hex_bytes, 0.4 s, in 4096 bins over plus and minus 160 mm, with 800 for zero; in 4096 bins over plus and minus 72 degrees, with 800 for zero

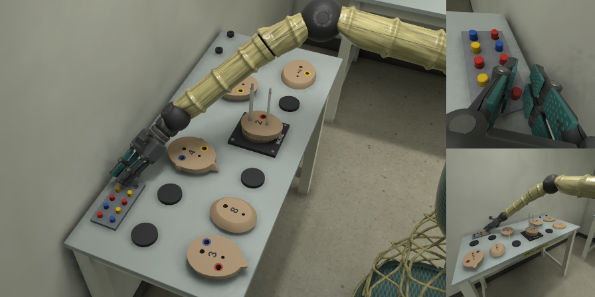R -287 1086 909, -67 53 -52, -61 0 79, 20. Base. Camera 1932, 0 73 68, 100 0 0

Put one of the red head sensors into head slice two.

7FD804804800800800FFF800800800
